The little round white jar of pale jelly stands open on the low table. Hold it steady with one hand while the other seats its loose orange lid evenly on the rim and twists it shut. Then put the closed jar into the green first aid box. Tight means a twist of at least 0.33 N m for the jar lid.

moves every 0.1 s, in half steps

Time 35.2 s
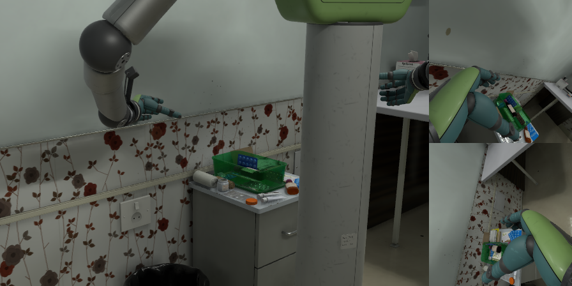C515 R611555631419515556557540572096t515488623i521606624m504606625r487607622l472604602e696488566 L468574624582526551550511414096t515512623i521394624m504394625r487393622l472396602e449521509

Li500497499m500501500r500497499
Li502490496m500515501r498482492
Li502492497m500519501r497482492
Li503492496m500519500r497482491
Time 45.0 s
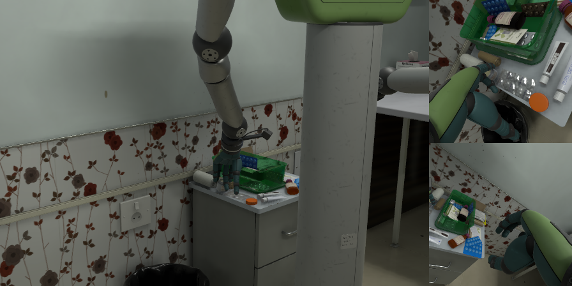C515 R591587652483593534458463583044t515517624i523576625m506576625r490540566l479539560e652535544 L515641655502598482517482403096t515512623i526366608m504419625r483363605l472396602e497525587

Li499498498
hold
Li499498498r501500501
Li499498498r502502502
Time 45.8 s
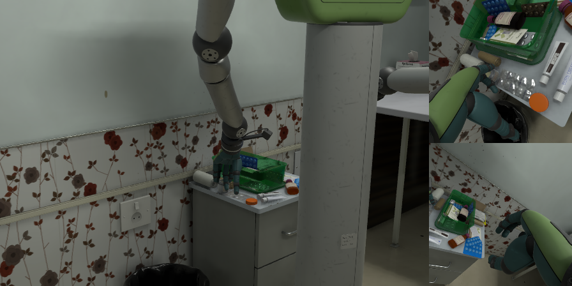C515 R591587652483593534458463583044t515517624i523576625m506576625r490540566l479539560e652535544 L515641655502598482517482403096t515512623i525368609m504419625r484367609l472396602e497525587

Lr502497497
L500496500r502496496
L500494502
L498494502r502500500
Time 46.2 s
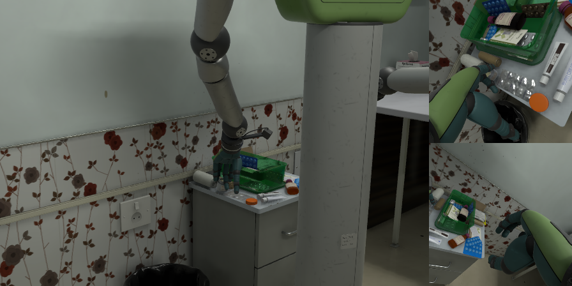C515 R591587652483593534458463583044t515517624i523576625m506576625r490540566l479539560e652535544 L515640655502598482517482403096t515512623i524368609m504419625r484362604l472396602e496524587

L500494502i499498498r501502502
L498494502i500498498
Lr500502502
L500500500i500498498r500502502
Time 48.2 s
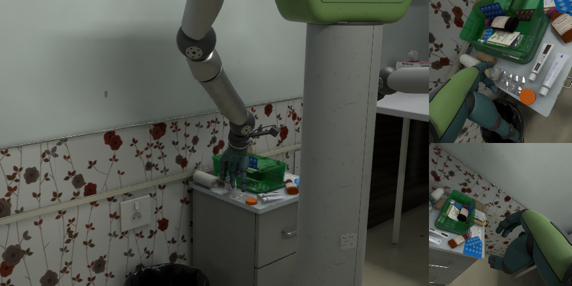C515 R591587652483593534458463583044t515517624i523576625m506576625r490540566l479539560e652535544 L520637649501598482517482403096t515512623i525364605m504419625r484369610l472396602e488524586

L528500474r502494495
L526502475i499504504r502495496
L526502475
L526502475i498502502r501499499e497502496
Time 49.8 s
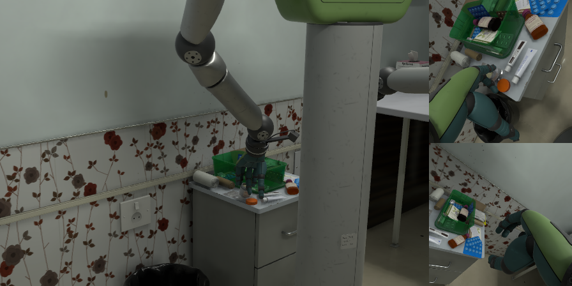C515 R591587652483593534458463583044t515517624i523576625m506576625r490540566l479539560e652535544 L531638638501598482517482403096t515512623i526370611m504419625r486364606l472396602e487526583

Li496497498r497500500
Li496498498r496503503
Lr496504504
L500502500502500498500i499498498r498503503
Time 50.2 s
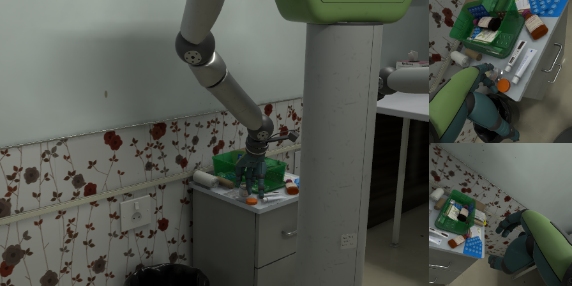C515 R591587652483593534458463583044t515517624i523576625m506576625r490540566l479539560e652535544 L531638638501598482517482403096t515512623i522367608m504419625r481365607l472396602e487526583

L500504498503500493500i502498498r502503503
L498506498502500491500i504498498r504500500
L500504498500500490500i503499499r503498498
L498504500500500492500i501500500
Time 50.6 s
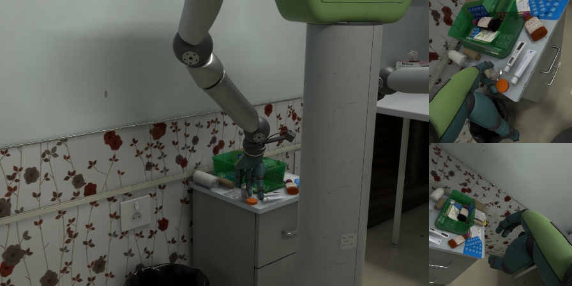C515 R591587652483593534458463583044t515517624i523576625m506576625r490540566l479539560e652535544 L532639638507598483516482403096t515512623i525365606m504419625r483366609l472396602e486527581

L494506503503500493500i499501501
L494506503501500494500
L494504503
L496502503
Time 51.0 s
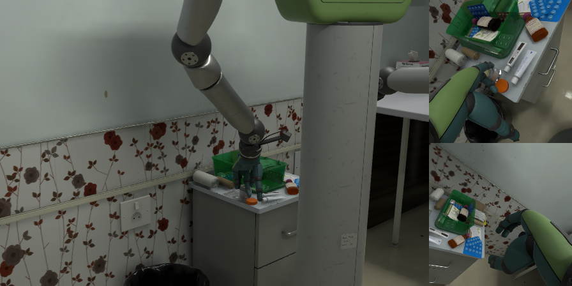C515 R591587652483593534458463583044t515517624i523576625m506576625r490540566l479539560e652535544 L531640639511598483515482403096t515512623i525366607m504419625r483365607l472396602e485527581

L498502502
Li499501501
L500502500
L500502500i499502502
Lr501501500
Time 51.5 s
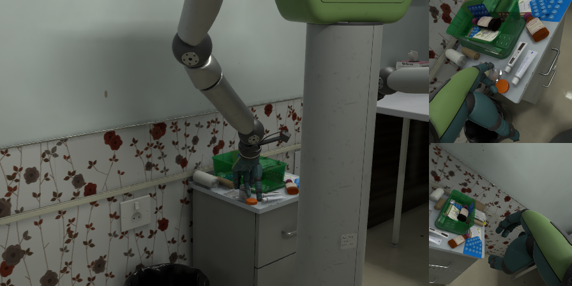C515 R591587652483593534458463583044t515517624i523576625m506576625r490540566l479539560e652535544 L530640639511598484515482403096t515512623i525366608m504419625r483365607l472396602e486527581

Li500498498r500496496
Li501498498r499495495
Lr498495495
Li501498498r499495495
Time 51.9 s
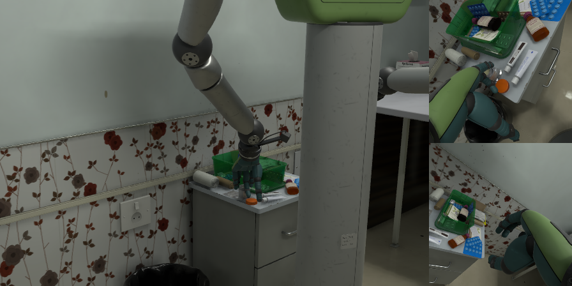C515 R591587652483593534458463583044t515517624i523576625m506576625r490540566l479539560e652535544 L530640639511598483515482403096t515512623i526365606m504419625r482360602l472396602e486527581

Li501498498r500497497
hold
Li500498498r500499499
Li500498498r500499499
Li500498498
Li500498498r500499499
Li500498498
Li500498498
Li500498498
L500498500i500498498r500499499
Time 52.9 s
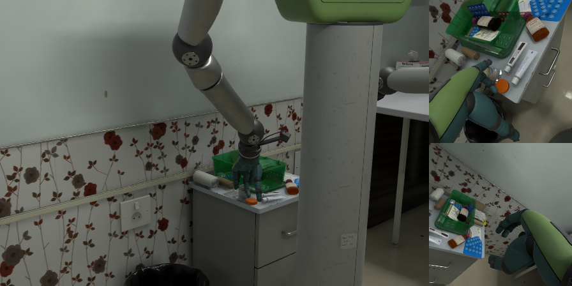C515 R591587652483593534458463583044t515517624i523576625m506576625r490540566l479539560e652535544 L530640639511598483515482403096t515512623i526359600m504419625r482356598l472396602e486527581

L500484500i500498498
L498466502502500500500i500498498
L496440501501500496500i500498498e440472507
L491418494500498492500i500498498e420460505
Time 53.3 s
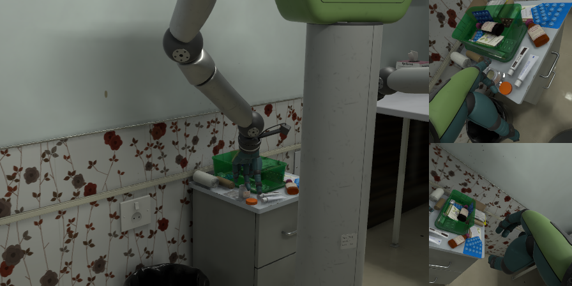C515 R591587652483593534458462583044t515517624i523576625m506576625r490540566l479539560e652535544 L530633639513598484515482403096t515512623i527356597m504419625r482355597l472396602e478524581

L470418481504494479500i500498498e398460477
L449426469507490464500
L436432461507486454500i500498498
L435436459507486452500
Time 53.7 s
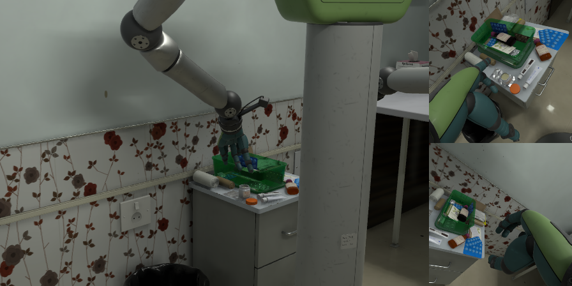C515 R591587652483593534458462583044t515517624i523576625m506576625r490540566l479539560e653535544 L521616634536593490518483403096t515512623i527355596m504419625r482355597l472396602e454516571

L433438458509486449500
R498502500 L433438458508486448500
R476512501498498498500 L440444463509486449500i500501501
R450524504493496497500 L447452467509484449500
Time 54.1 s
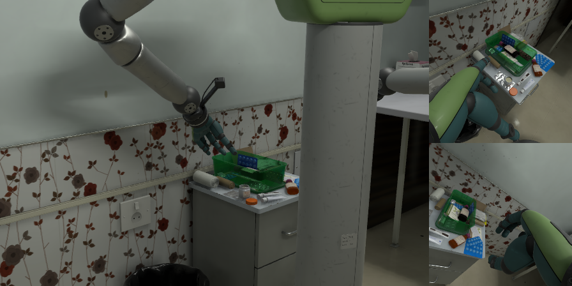C515 R589588652483593533457463583044t515517624i523576625m506576625r490540566l479539560e651536545 L508601626567574502522482404096t515512623i527354594m504419625r482355597l472396602e438510549

R436530504491496496500 L463464477509484449500i500501501
R434532505491496494500 L479476486509486449500i500502502
R434532505491496494500 L490484492509486449500
R432530505491496496500e448520528 L495488497509486451500
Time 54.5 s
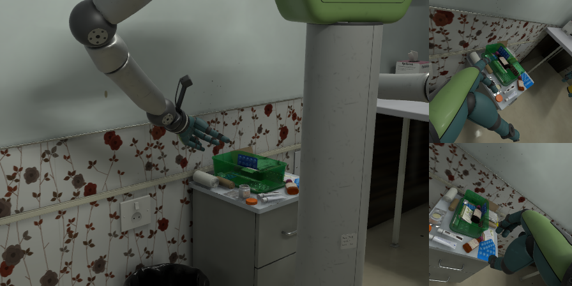C515 R574595653486596526453471584044t515517624i523576625m506576625r490540566l479539560e639542550 L504594623589543515526479406096t515512623i526357597m504419625r482355597l472396602e438513537

R434530505491496496500e463514540 L498488498509484451500e532538478
R434532505491496496500e475510552 L500488498509484449500e535542481
R433532503491496496500e478508555 L499490496509486451500
R434532505491494496500e477506559 L502490500511486451500
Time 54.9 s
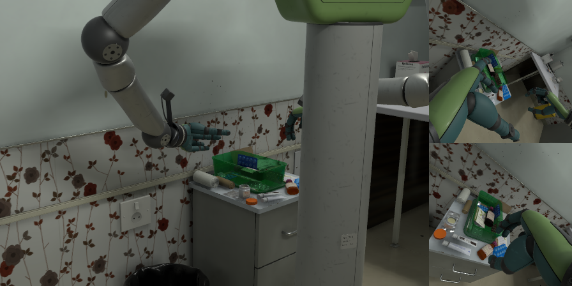C515 R560602654489598518450478584044t515517624i523576625m506576625r490540566l479539560e632544561 L503590623596507528528475407096t515512623i526357597m504419625r482355597l472396602e445521534

R434532505491494496500e475504562 L502488500509484451500
R434532505491496496500e472500564 L504488499509484451500
R433532503491496494500e458500555 L504488499509486451500
R436532504491496496500 L504488499509486449500
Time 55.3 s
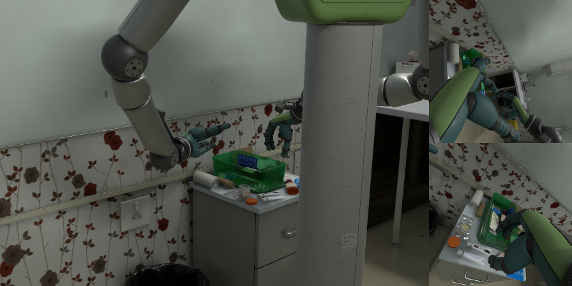C515 R545610654492599511446486583044t515517624i523576625m506576625r490540566l479539560e624545574 L503586624588470538529471409096t515512623i526357597m504419625r482355597l472396602e455529534

R436534506493496497500 L504488501509486449500
R443540509495496497500 L506488501509486451500
R449546512495498497500 L506486501509484451500
R456552515 L506486501509484451500
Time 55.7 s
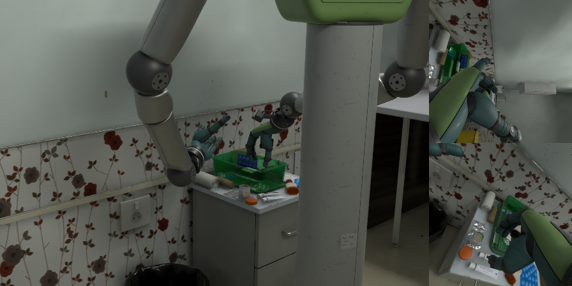C515 R533619656495600506444492582044t515517624i523576625m506576625r490540566l479539560e610544581 L503582624565438543528467410096t515512623i526357597m504419625r482355597l472396602e467537535

R458558516 L507484503509486451500
R463558517e436478547 L509484502509486451500
R476538511e459482540 L506490501506490466500
R495514505e487492515
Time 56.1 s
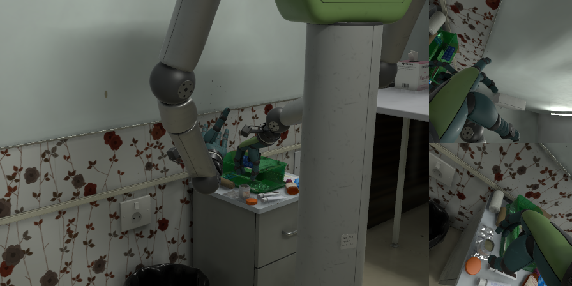C515 R525630660495600506444492583044t515517624i523576625m506576625r490540566l479539560e597540589 L504578624537418544526463411096t515512623i526357597m504419625r482355597l472396602e478541536

Re498500500
hold
L500500500
hold
Li500501501
Li500507508m500497500r500505505
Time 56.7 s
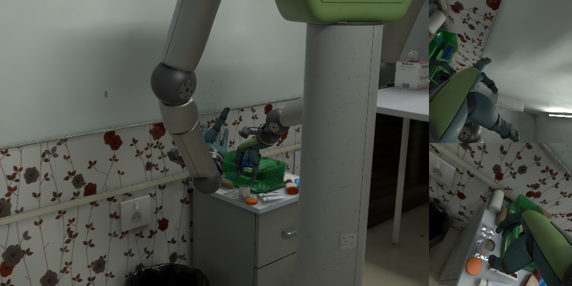C515 R525630660495600506444492583044t515517624i523576625m506576625r490540566l479539560e597540589 L503578624537418544526463411096t515512623i526357597m504419625r482355597l472396602e478541536

Li499515515m501490501r502536522l501515506
Li498528522m502481501r505584512l505546502
Li498528519m502479500r507595471l507563477
Lm501485499r506564450l505547454
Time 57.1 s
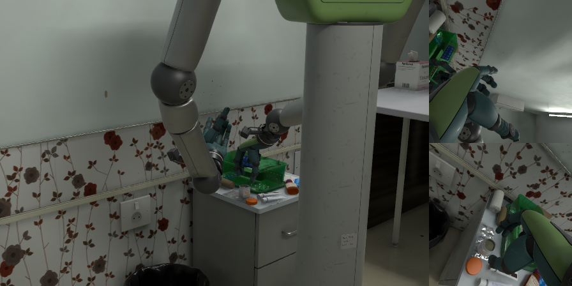C515 R525630660495600506444492583044t515517624i523576625m506576625r490540566l479539560e597540589 L503578624537418544526463411096t515512623i525383619m506401626r487439609l477443603e478541536

Li499511505l502519459
Ll500500480
Ll500499493
R500500500500498500500 Lr500500496l500499497
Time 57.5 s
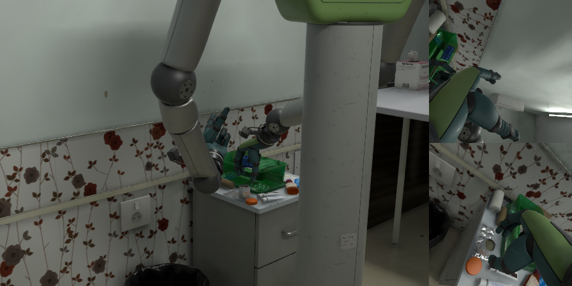C515 R525630660495600506444492583044t515517624i523576625m506576625r490540566l479539560e597540589 L503578624537418544526463411096t515512623i524394624m506394625r490460570l478461562e478541536

Re512496518
Re518492529
Re517490533
Re515490534
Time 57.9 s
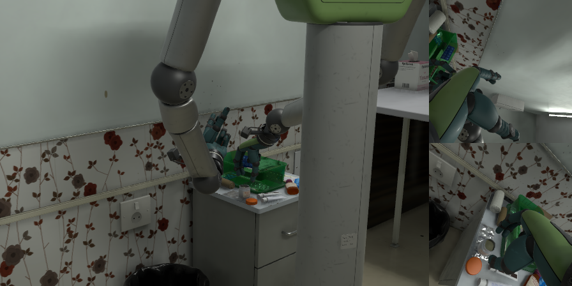C515 R525630660495600506443492582044t515517624i523576625m506576625r490540566l479539560e600539594 L503578624537418544526463411096t515512623i524394624m506394625r490460566l478461560e478541536

R500500500e513488534
Re511486535
R500502500e509484535
Re506484533
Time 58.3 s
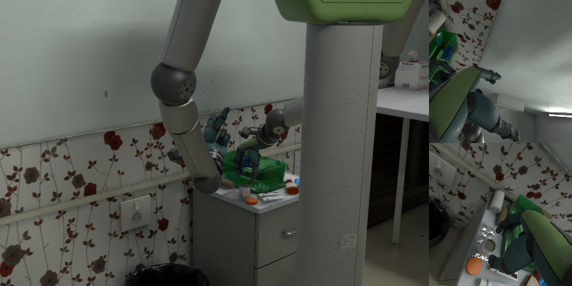C515 R525630660495600506444492582044t515517624i523576625m506576625r490540566l479539560e602536602 L503578624537418544526463411096t515512623i524394624m506394625r490460566l478461560e478541536

Re504482534
R500500498e502480534
Re500480533
R500504500e493482528 Lt500492502i500503501m500503500
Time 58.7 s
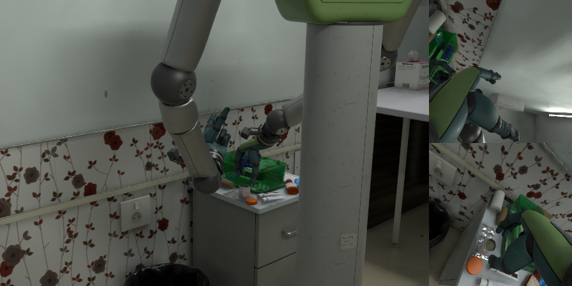C515 R525630660495600506444492582044t515517624i523576625m506576625r490540566l479539560e603532609 L503578624537418544526463411096t515512623i524394624m506394625r490460566l478461560e478541536

R497516505498498498500e474488513 Lt500486501i500509501m500509500
R493528507497496496500 Lt500484501i500511501m500512500
R493532505497498496500 Lt500489500i500512500m500512500
R495530505497498496500 Lt500489500i500511500m500512500
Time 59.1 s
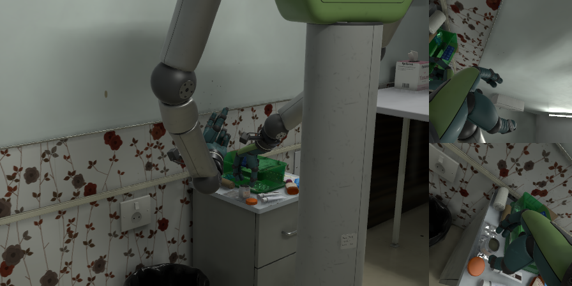C515 R524635661496600505442494581044t515517624i523576625m506576625r490540566l479539560e594530609 L503578624537418544526463411075t515496624i524406626m506406625r490460566l478461560e478541536

R497526505500498498500 Lt500494500i500511500m500512500
R498520502 Lt500494500i500511500m500511500
R501512496 Lt500496500i500504500m500505500
Lt500501500i500499500m501500500
